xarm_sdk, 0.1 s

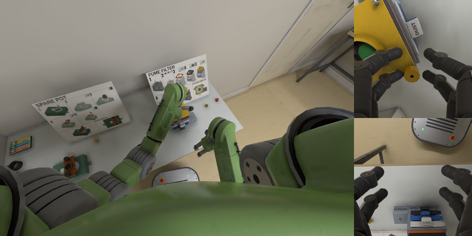R 232 -190 179, 0 0 -100, -26 97 0, 79, tips 18 -48 147, 18 47 146, -18 48 147, -18 -48 147. L 427 -60 161, 0 0 -100, -98 17 0, 28, tips 19 22 147, 18 -22 147, -18 -23 146, -18 23 147. Base. Camera 93 -12 856, 44 -7 -89, -17 -99 0
right.set_servo_cartesian([232.4, -190.5, 178.9, 179.9, 0.3, -165.1])
right.set_gripper_position(534)
right.move_thumb(18.4, -47.8, 146.9)
right.move_index(18.4, 47.4, 146.4)
right.move_middle(-18.4, 48.4, 147.0)
right.move_ring(-18.4, -48.1, 146.7)
left.set_servo_cartesian([427.3, -59.6, 161.5, -179.9, 0.1, -99.9])
left.set_gripper_position(192)
left.move_thumb(18.5, 22.0, 146.6)
left.move_index(18.4, -22.4, 146.8)
left.move_middle(-18.4, -23.0, 146.4)
left.move_ring(-18.4, 23.0, 146.6)
base.move(0.0, 0.0, 0.0)

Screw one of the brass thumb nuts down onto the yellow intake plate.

right.set_servo_cartesian([232.6, -190.5, 178.9, 180.0, 0.3, -165.1])
right.set_gripper_position(536)
right.move_thumb(18.4, -47.7, 146.9)
right.move_index(18.4, 47.8, 146.3)
right.move_middle(-18.4, 48.3, 147.1)
right.move_ring(-18.4, -47.7, 146.7)
left.set_servo_cartesian([427.4, -59.5, 161.7, -180.0, 0.1, -100.4])
left.set_gripper_position(152)
left.move_thumb(18.5, 18.5, 146.6)
left.move_index(18.4, -18.4, 146.8)
left.move_middle(-18.4, -18.5, 146.4)
left.move_ring(-18.4, 19.4, 146.6)
base.move(0.2, 0.0, 0.0)
